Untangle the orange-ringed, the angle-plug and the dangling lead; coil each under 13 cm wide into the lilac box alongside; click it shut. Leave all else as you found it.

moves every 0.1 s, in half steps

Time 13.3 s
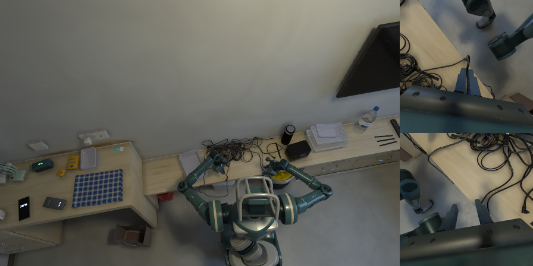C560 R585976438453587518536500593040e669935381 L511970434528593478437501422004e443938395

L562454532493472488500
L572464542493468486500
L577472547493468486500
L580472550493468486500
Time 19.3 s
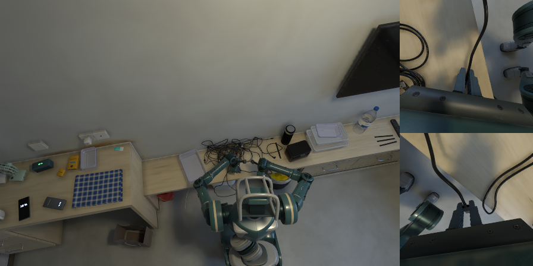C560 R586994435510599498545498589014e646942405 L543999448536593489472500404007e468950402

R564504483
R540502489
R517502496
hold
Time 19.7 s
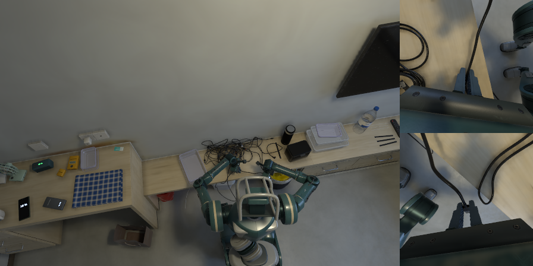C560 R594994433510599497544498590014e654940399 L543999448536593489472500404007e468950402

R500500500
hold
hold
hold
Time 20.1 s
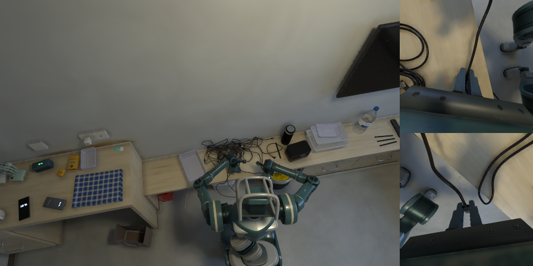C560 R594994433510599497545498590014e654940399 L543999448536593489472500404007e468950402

R476496447472482514500
R450492393447464530500
R428482372442456546500
R414472380448460555500
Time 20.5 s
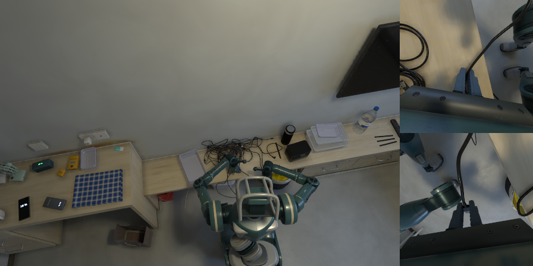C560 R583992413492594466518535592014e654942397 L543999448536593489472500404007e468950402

R394460394455464565500
R381448412465470576500
R371430436478478583500
R370416460490486586500
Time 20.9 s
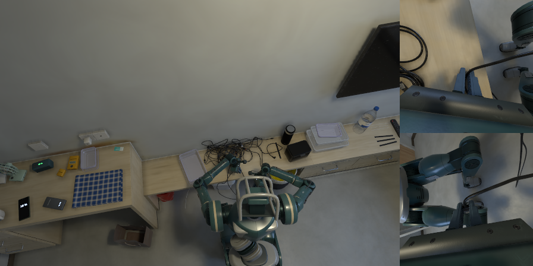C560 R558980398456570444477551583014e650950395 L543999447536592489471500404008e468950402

R371404489501494589500
R379398516511502589500e463540493
R392392548524512586500
R407392576536524581500
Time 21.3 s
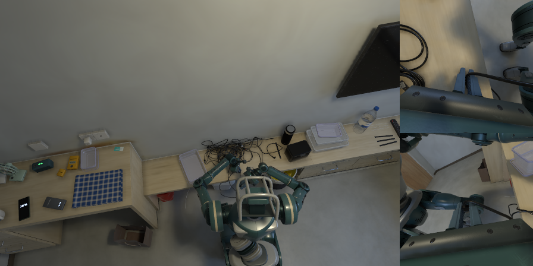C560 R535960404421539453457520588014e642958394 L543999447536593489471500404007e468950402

R430400604545534570500 L499502504499498498500
R450410622551542560500 L500502502498498491500
R471424635557550547500 L500502502495498478500
R492438642560556533500 L500500500491500467500
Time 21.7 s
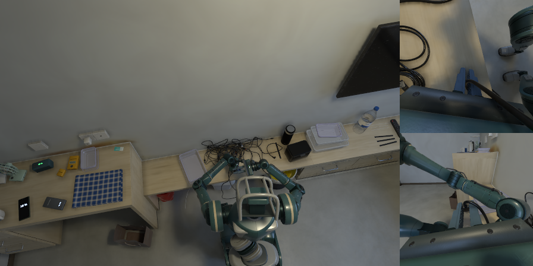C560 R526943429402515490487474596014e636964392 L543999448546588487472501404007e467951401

R510458644563562519500 L500500500490500465500
R524472648563564505500 L500502500491500471500
R537490645561566488500 L500504500498500493500
R550504644558566475500 L500508498504500515500
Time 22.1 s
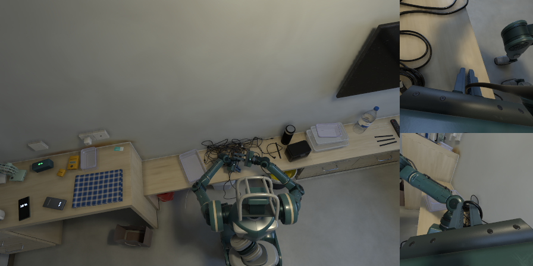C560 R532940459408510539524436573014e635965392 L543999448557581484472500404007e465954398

R564522635551562461500 L501510496511500531500
R574538627543558449500e469516501 L499514496511500538500
R590556614534554436500e473512502 L499512496509502529500
R594564597522546433500e482504506 L499512494508502518500
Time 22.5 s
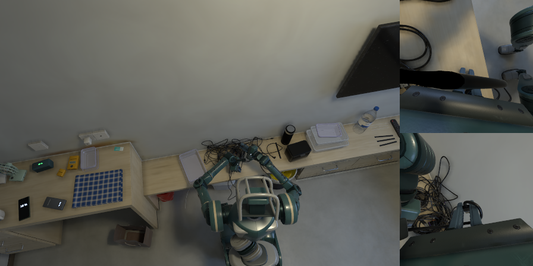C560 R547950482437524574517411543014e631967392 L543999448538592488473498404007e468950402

R565544561511530453500e492498506
R530516528
hold
hold
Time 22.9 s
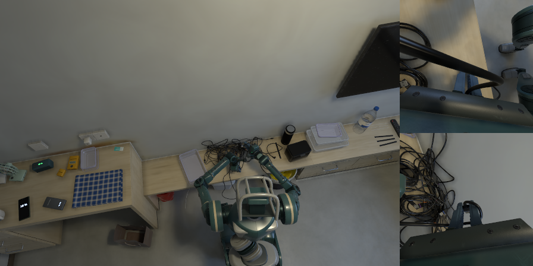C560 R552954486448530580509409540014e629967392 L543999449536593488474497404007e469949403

hold
hold
R544546513489514477500 L500502500506456501504
R589584522482530456500 L500502500502414507500e482538465
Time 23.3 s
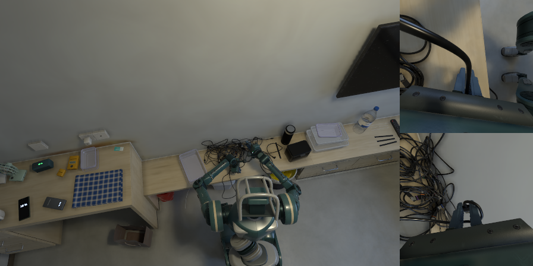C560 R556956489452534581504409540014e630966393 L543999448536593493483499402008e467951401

R616606507472534446500 L500500500503426505500
R616606479464530446500 L501498502501470502500
R612598445457522446500 L500500502500502500500
R602588418450516451500 L500502500500516500500
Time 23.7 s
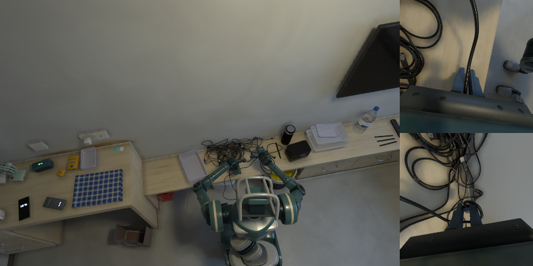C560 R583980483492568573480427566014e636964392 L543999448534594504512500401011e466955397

R585576393442508457500 L500500500500524500500
R567564374435502464500 L500498500500530500500
R546548361430498473500e514496491 L500500500500534500500
R527536354428492483500e508500492 L500500500500534500500
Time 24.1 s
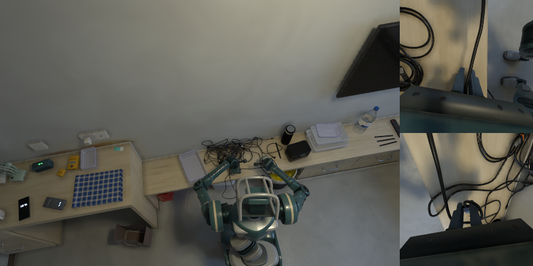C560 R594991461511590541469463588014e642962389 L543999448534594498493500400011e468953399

R505524351428488493500e518486502 L498500500500534500500
R487514351427486503500e527468515 L498500500500532500500
R465502354428486516500e528462519 L500500500500524500500
R448494356430486526500e527462517 L500498502500516500500
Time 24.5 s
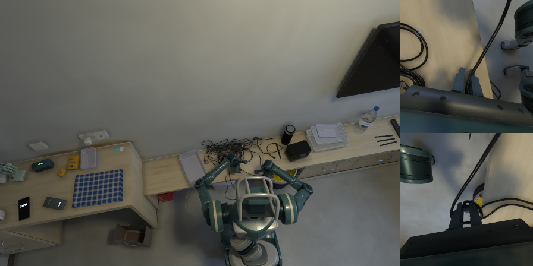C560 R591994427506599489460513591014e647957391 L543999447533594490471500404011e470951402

R430484366435486538500e521466515 L498500501500512500500
R413474374440488545500e517470514 L498500501500510500500
R395460390448494555500e504486507 L500500502500510500500
R382446408454498561500e489514495 L500500502500510500500
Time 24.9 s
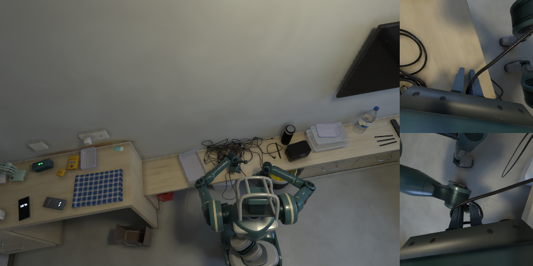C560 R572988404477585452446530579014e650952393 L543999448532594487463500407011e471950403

R371430430463504567500 L498500500500508500500
R365416455473510570500 L498500501499506498500
R366404486483516572500 L500498502495502486500
R374396517491522570500 L500498502488500472500
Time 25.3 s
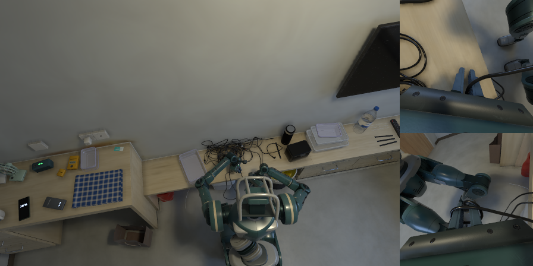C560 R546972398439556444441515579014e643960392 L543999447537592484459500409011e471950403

R387390549500532570500 L498498501482498456500
R406392574507538565500 L500498502478494447500
R427396600515546559500 L500498502483490459500
R445404618520552552500 L500500502492490482500
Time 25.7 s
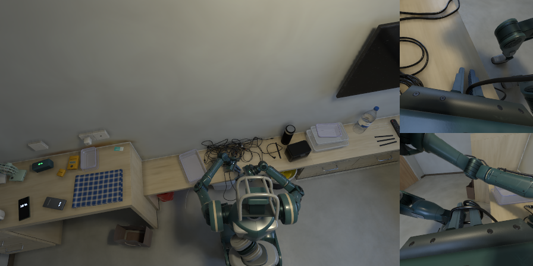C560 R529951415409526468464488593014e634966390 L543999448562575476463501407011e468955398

R468418632525558543500 L500502502497490495500
R488434635527558533500 L500504500498490500500
R499458590518540519500 L498502500498492500500
R501478539508520508500 L500502500
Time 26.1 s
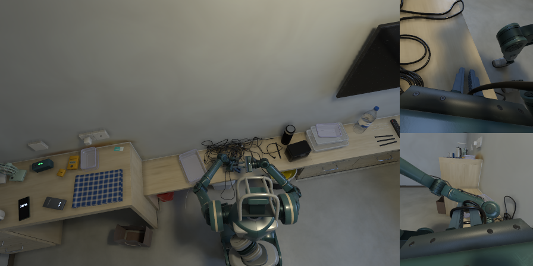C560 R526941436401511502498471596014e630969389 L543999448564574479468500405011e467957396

L500504500500498500500
R500494502
hold
R500496500502500500500 L500504498
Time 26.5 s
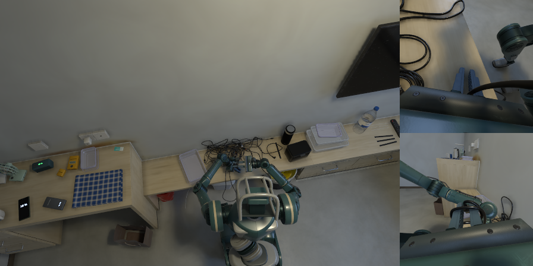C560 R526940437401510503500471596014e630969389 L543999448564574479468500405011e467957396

hold
R500498500502500500500
hold
hold
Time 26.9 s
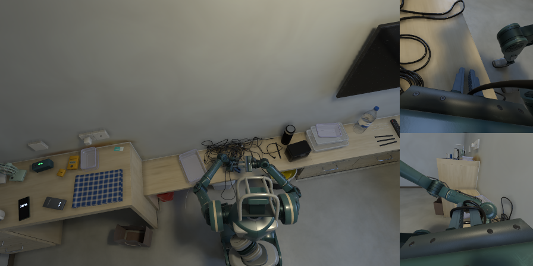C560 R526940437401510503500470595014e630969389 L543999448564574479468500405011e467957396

hold
R511492558514526501500 L500504498500496500500
R524488615527554500500 L500504498500490500500
R538494643530566495500 L500504498500480500500
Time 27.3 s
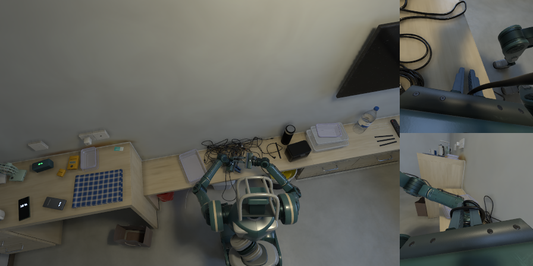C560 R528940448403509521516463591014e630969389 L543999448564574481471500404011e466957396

R550506642528568486500 L499506498500470500500
R562522634525566475500e475510500 L499508498500466500500
R575538625519564463500e461516499 L499510496500466500500
R590558614511560455500 L499510494500466500500
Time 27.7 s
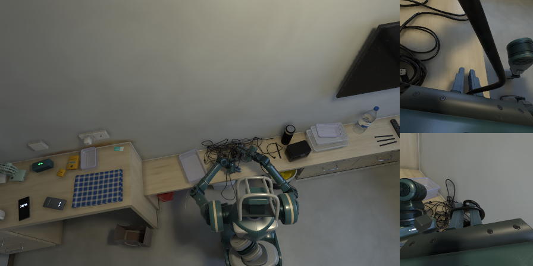C560 R540945474424516563546444569014e625971389 L543998449567574495493499400011e462960391

R603570601504556448500 L498514491501468504500
R616584575494548441500 L498516491500472527500
R616608540482542438500 L500504500499478547500
R620612506471536440500 L500502500498486551500
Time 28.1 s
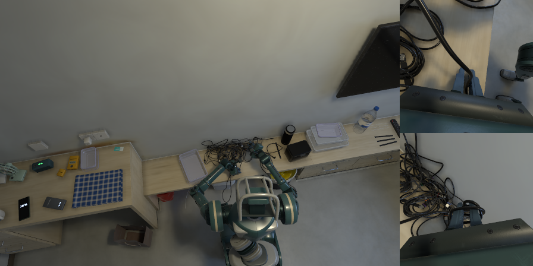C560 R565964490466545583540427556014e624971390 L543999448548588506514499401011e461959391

R619610475465528442500 L500502502496496542500
R613600443456520444500 L500500500498508526500
R601590415449512449500e535492490 L500500500500518510500
R584576389439506454500e531492489 L500500500500526500500
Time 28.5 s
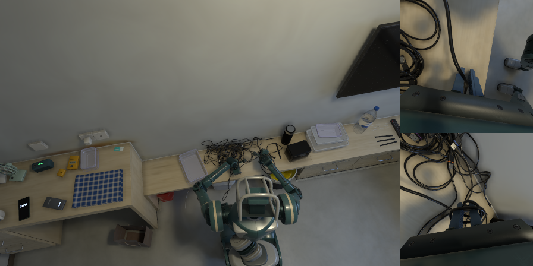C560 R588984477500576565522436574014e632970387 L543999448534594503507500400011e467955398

R566562372435500462500e527492492 L500500500500530498500
R544548358431492471500e520494495 L500500500500532500500
R523536353428488483500e514496495 L500500500500534500500
R501524352425484494500e523482506 L500498500500534500500
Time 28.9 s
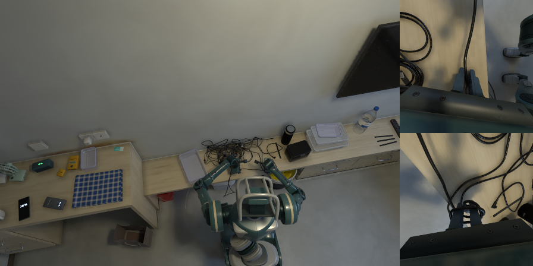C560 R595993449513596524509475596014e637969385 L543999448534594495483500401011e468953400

R483512356427482503500e548454524 L498500501500532500500
R468504359429480514500e553446527 L498502500500524500500
R454494359430482526500e537462517 L500500500500516500500
R432484364435484538500e523478508 L498498501500510500500
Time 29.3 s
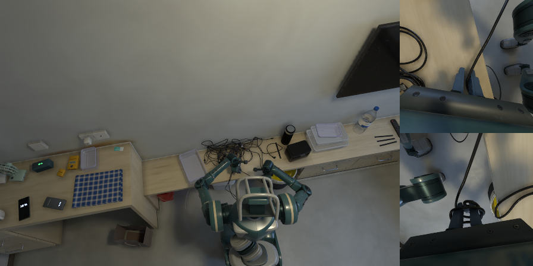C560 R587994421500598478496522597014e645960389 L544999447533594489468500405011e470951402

R415474375442484546500e517480508 L495500505500508500500
R399460389448486553500e514478512 L493500504500508500500
R384446402454492563500e499496504 L495500505502508500500
R372430426463500569500e479522493 L497500505500508500500
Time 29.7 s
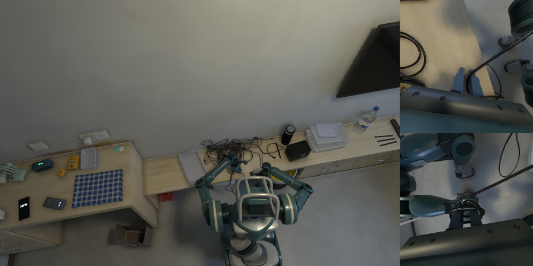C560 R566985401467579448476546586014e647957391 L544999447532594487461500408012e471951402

R366416449472504573500 L497500505499506496500
R369404481482510574500 L494500507490502473500
R376396509492518574500 L494498509479498450500
R388390539501524572500 L493500511479494452500
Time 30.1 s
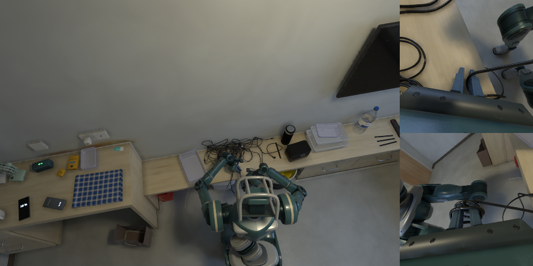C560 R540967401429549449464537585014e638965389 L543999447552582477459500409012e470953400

R402386567510532568500 L496500507484492463500
R426394595518540562500 L499502504492490482500
R447402617524548555500 L499502504498488493500
R470418631528554544500 L502502500498488500500
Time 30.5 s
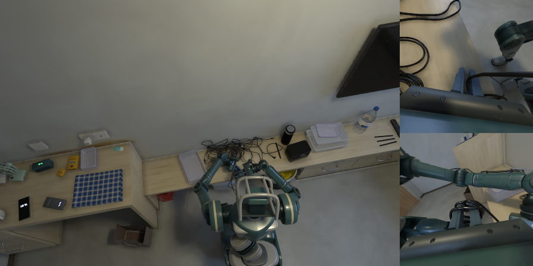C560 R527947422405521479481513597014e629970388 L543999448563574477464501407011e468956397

R487432639531560534500 L500504500500488500500
R505452641534564523500 L500504500500490500500
R521468645534568512500 L500504500500488500500
R537486645533568500500 L502504500498480500500
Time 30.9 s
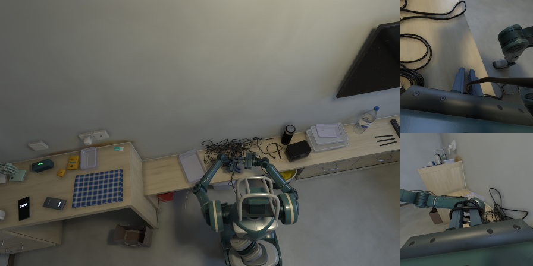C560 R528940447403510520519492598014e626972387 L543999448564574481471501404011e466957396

R548498641529568489500e481506502 L500506498498472501500
R558522633524566477500e473508502 L500500500500466500500
R570538628518564467500e467510502 L500502498500464500500
R585556615512560458500 L499504498500466500500
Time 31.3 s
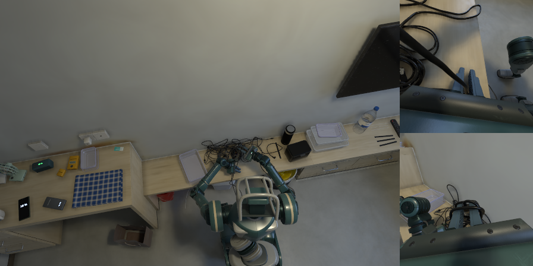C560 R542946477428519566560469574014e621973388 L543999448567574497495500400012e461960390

R598568598505556452500 L499506496499468504500e477508478
R612582574497550446500 L499512494496472524500
R620592548487544441500 L500514492495476548500
R628600516478536437500 L499510494493484554500
